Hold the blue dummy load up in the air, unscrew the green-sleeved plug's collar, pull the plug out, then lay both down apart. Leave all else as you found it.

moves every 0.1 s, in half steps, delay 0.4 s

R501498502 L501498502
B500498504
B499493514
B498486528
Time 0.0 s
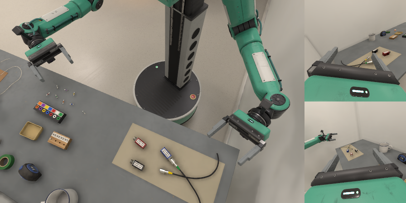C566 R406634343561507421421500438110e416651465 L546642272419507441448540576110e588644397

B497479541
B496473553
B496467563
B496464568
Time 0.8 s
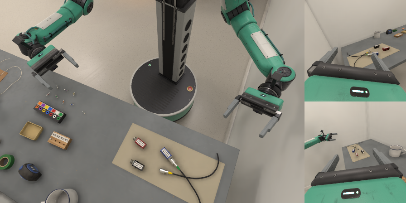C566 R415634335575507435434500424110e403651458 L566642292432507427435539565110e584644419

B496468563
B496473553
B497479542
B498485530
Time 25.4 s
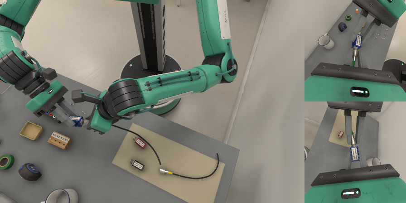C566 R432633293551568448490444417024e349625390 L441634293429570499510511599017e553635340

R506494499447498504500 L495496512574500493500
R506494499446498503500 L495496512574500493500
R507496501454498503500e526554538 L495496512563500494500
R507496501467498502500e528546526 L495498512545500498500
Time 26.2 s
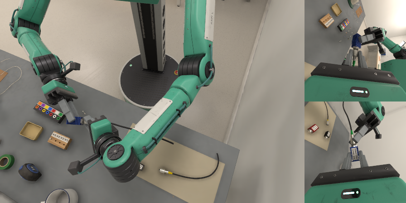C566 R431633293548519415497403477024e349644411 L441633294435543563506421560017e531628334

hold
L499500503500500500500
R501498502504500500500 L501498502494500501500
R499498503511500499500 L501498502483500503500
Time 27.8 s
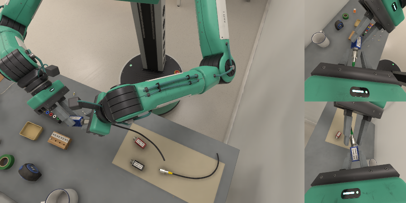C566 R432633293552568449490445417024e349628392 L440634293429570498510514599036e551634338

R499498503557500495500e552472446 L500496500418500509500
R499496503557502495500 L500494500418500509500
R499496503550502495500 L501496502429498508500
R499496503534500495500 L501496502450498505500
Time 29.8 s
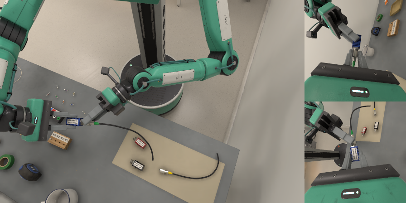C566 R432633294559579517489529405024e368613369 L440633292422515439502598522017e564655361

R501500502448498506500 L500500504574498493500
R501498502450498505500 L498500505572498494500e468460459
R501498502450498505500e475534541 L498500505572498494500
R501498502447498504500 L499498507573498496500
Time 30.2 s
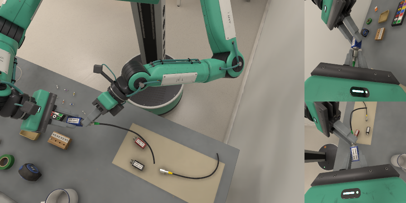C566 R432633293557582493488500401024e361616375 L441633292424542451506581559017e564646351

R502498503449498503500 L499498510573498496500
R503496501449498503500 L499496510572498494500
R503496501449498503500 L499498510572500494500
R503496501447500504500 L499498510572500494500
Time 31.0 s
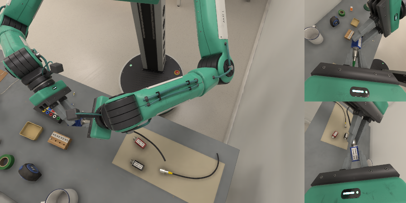C566 R432633293550558436491429430024e348630395 L441634294431570518510484598017e548632337

R506498499454498503500 L497498511563500494500
R506498499469500502500e525542525 L496498509544500496500
R506498499482500501500 L496498509525502500519
hold
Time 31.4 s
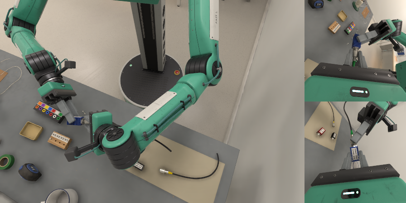C566 R431633293549531418495408462024e348639406 L441633294434554552508435576017e537629334

hold
L501498502500498500500
R502498503504500500500 L503498501493498499500
R502498503513500499500 L503500501482500501500
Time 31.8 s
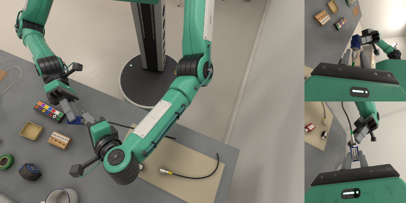C566 R432633293548515414497402482024e351648413 L441633295436538566506417555037e530628334

R501498502526500497500 L503500501464500504500
R498500501544500496500e488458458 L502502499439500507500e546500500
R499500503556500494500 L502502499422500507500
R502498503561500493500 L503500498417500508500
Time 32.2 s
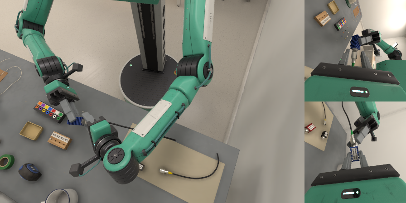C566 R432633293548517414497402479024e352648413 L441633295435541564506419558036e530628334

R502500503559500494500 L503500498420500508500
R499498503559502494500 L501498497418500509500
R499498503559502494500 L501498497418500509500
R499496503559500494500 L501496497418500509500
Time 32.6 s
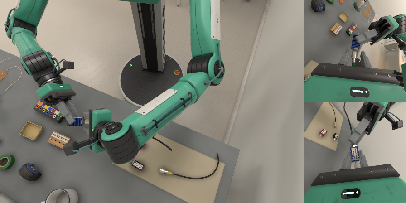C566 R432633293550542424493415448024e349640405 L441634294433563540509454588036e539629334

R501498502559500494500 L501496497418500509500
R499498503559500494500 L501496497418498509500
R499496503559500494500 L501498497418498509500
R499496503559502494500 L502496499417500508500e535540542
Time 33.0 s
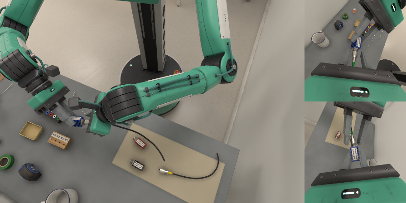C566 R432633293552568449489446417024e350629393 L441634293429570498510514599036e551633338

R499496503559502494500 L502496499415500509500
R499496503558502493500 L500494500418500509500
R501496502550500495500 L501496502429500508500
R501498502533500498500 L501496502453500506500e501536538
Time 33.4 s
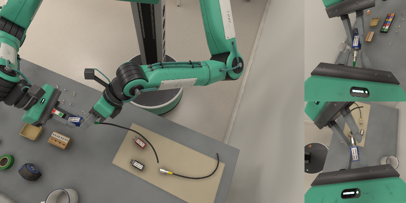C566 R432633294556581483489488401024e356621381 L441633293425551459507568573036e561640345

R499498503517500497500 L500498500474498503500
R499496503506502499500 L498498501489498501500
hold
hold
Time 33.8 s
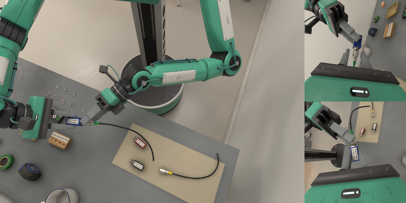C566 R432633294559579516489527404024e366614370 L441632292422519440503596526036e565651357

L501498502500500500500
hold
R499498503 L501498502
hold
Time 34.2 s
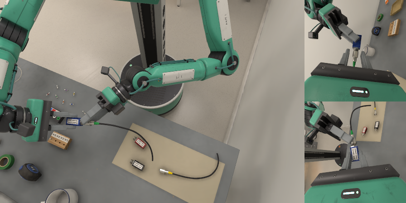C566 R432633294560578519488532406024e369613369 L440632292423513438502598519036e565654360

L501498502500500500464
hold
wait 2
R500500504496498500500 L501498502504500500500
R500500504489498501500 L501498502513502499500
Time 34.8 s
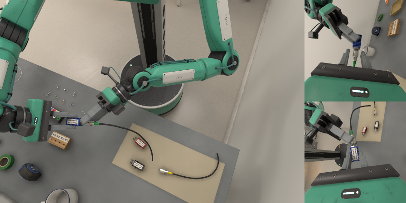C566 R432633294560578519488532406024e368613369 L441632292423513438502598519026e565654360

R500498504477498504500 L503498501530502497500
R502498503462498505500 L501498502553502496500e504444445
R499498503450498505500 L501500502568500494500
R499500503448498506500 L500500504571498492500
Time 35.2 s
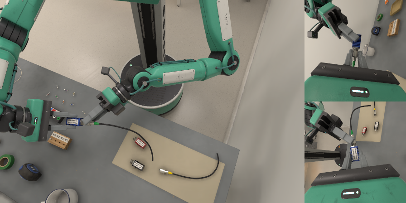C566 R432633294560578518488531406024e368613369 L441633292423514438502598520017e565654360

R499500503448498506500 L500500504574498493500
R499498503448498506500e471534542 L500500504574498493500e469458458
R501498502450496505500 L501500506572498494500
R502498503450496505500 L499500507572498494500
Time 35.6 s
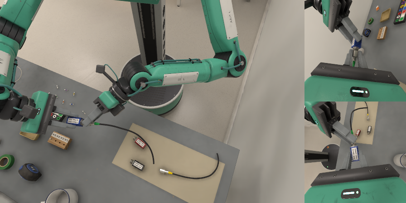C566 R432633293557582496487505401024e361617375 L441633292423538449506585553017e566644350

R502496503447498504500 L500498509572500494500
R502496503449498503500 L499496510571500492500
R503496501449498503500 L499498510571498492500
R503496501447498504500 L499498510574500493500
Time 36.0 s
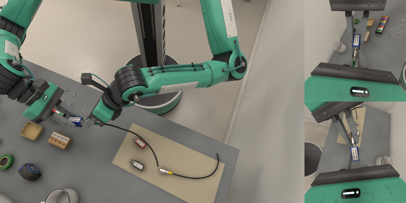C566 R432634293553577465488466407024e354624385 L441634293427564477510545589017e560635341

R503496501448498506500 L499498510572500494500
R504496500447498504500 L499498510571500492500
R504498500447498504500 L499498510571500492500
R504496500449498503500 L497498511572500494500
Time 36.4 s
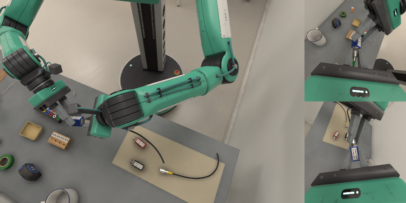C566 R432633293551560438490432427024e349631396 L442634293431571514511491599017e550630336

R506496499455498505500 L497496511563502494500e449486494
R506498499470498503500e525538525 L497498511542502497500
R506498499482500501500 L499498510524502498519
hold
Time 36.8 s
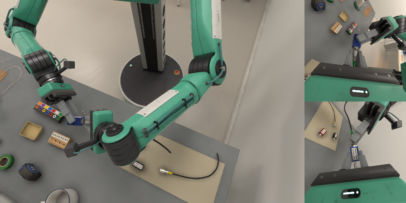C566 R432633293549534419494409458024e348641407 L442633294434558549508441580017e539627333

L498500505
hold
R501500502504500500500 L501500502494500501500
R502498503512500498500 L501500502483500503500
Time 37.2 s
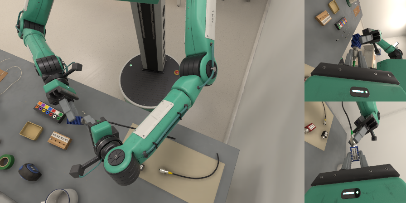C566 R431633293548515414497402482024e353649414 L442633295436540566506417556025e532626333

R502498503528500496500 L501500502462500505500
R499500503544500496500 L502500499438498507500
R499500503554500495500 L503500498423498509500
R501500502561500493500 L503500498418500509500
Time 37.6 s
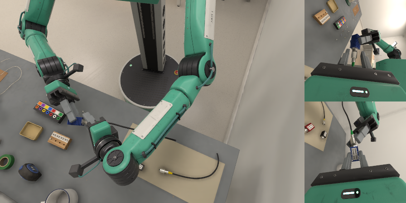C566 R432633293548515414497402481024e353649413 L441633295437540566507417556036e532626333

R501498502561500493500 L503500496418500509500
R500498504559500494500 L503500496418500509500
R500498504559500494500 L501498497418500509500
R499496503559500494500 L501496497418500509500
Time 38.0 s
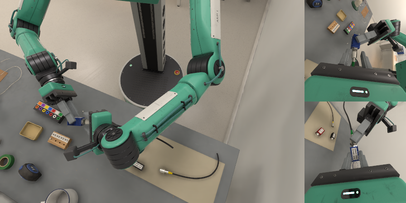C566 R432633293549537421493412454024e350641406 L441633295434560545509447584036e541627334

R499496503559500494500 L501496497418500509500e550524524
R499496503559500494500 L501498497418500509500
R499498503559502494500 L501496497418500509500
R499496503559502494500 L500494500418500509500
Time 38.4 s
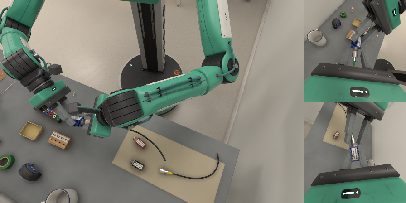C566 R432634293552565445490441420024e351630393 L441634293429571503511506599036e553631337

R499498503559500494500 L500494500418500509500
R501496502556500494500 L500496500419500511500e517558559
R501496502547502494500 L501496502430500510500
R499496503535502497500 L501498502450500505500
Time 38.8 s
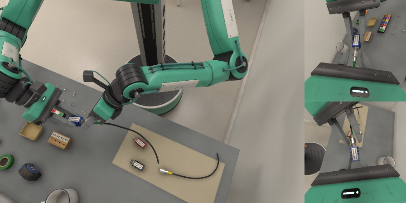C566 R432633293555580478488482402024e357622381 L441633292425555464509563577036e563638344

R499498503518500499500 L499498503472500504500
hold
R499498503500500500500
L502498499500498500500
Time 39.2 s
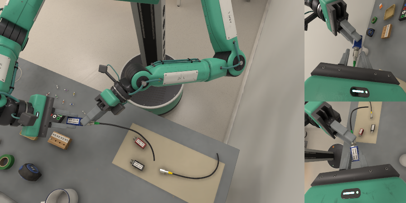C566 R432633294559580512488523403024e366615371 L441632292422522441504595530036e567649355

hold
hold
hold
hold
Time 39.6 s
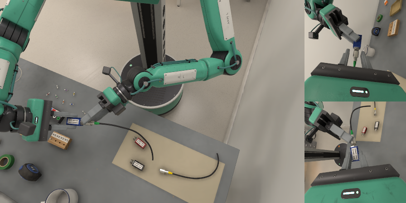C566 R432633294559578519489531406024e369614369 L441632292422513439502598518036e567653359

hold
L498500505
L497500506499500498464
hold
L499498503
hold
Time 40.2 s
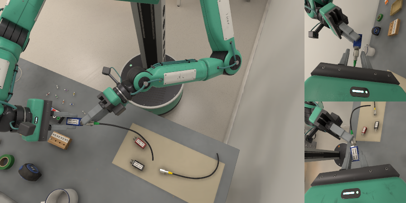C566 R432633294559578519488531406024e369614369 L441632292422513439502598518036e566653359

R502498503 L501498502501500502500
R502498503494500501500 L501498502509500500500
R502498503484500500500 L501498502522500499500
R501498502469498502500 L499498503544498496500e500458454
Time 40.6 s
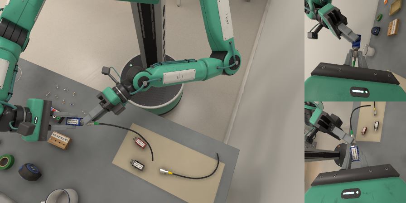C566 R432633294560578518488531406024e369614369 L441633293422513439503598518017e566653359

R501498502456498504500 L499500503562498495500
R500498504448500506500 L497500504572500494500
R500498504447500504500 L497500504574500493500
R501498502449498503500 L498500505574498493500
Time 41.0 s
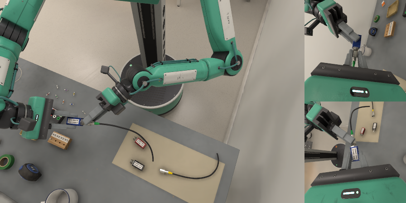C566 R432634294559580512488523403024e367615370 L441633293422522441504595530017e566651357

R503498501450496505500 L498502505572496494500e463464463
R503496501450498505500e477536545 L499502507572498494500
R504496503449498503500 L498500508572498494500
R503496501449498503500 L499500510574498493500
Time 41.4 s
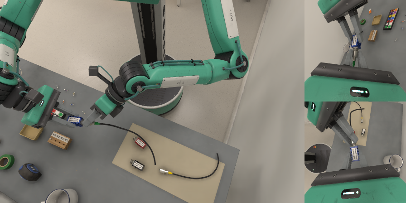C566 R432634294555581479487484402024e358620379 L441633293425553461509567574017e564640346

R503496501449500503500 L497498511574500493500
R503496501449500503500 L497500511572500494500
R503496498446500503500 L495500512574500493500
R503496498446500503500 L496500514574500493500
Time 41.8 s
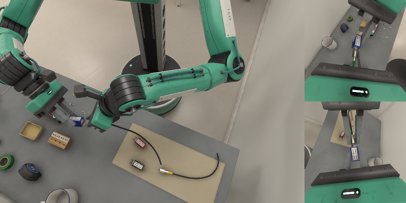C566 R432634293552570451490448415024e352627389 L441634293429570494511519598017e557632339

R503496498446500503500 L496498514574500493500
R505496497447500504500 L496498514574500493500
R505496497449500503500 L495498512570500493500
R505496497463500503500 L495500512554500495500
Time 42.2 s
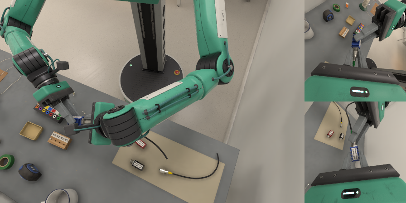C566 R432633293549549428492420441024e348635400 L442633294433567532510465593017e546629335

R505498497476500502500 L493502513535500497519
R505498497488500500500 L495500512516500500500
hold
R503500501
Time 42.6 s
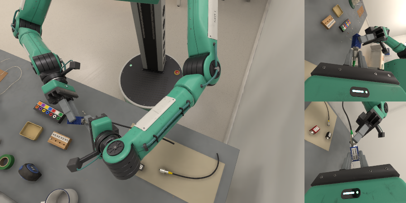C566 R432633293548521415496404474024e350645411 L442633294436546561506423564017e535626333

hold
R501500502509500500500 L501500502489500501500
R501500502518500499500 L500500500474500503500
R499498503535500497500 L502500499450500505500e536494496
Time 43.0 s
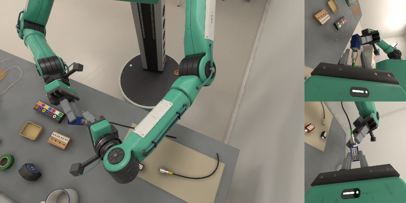C566 R432633293548515413496402481024e352649413 L441633296436539566506417555036e532627333

R499500503552500494500 L502500499429500508500
R501498502559500494500 L503498498418500509500
R501500502562500495500 L502498499417500508500
R499498503561500493500 L501498497417500508500
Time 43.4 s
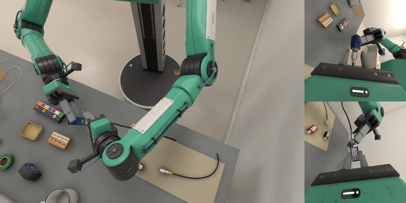C566 R432633293548522415495404472024e351647411 L441633295435547560507425566036e533627333

R499498503559500494500 L501498497418500509500
R500498504559500494500 L501498497418502509500
R500496504559500494500 L502496499418502509500
R499496503559500494500 L500496500418500509500
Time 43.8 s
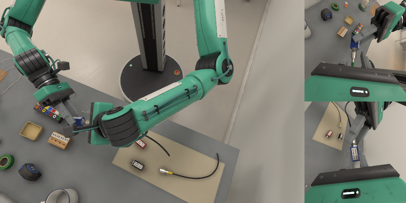C566 R432633293550554432491425434024e348635400 L441633295432569525510476596036e546628334

R498496501559502494500 L500496500416500510500
R499498503558502493500 L500496500418500509500e536538539
R501498502558500493500 L500496500418500509500
R501496502559500494500 L500496500418500509500
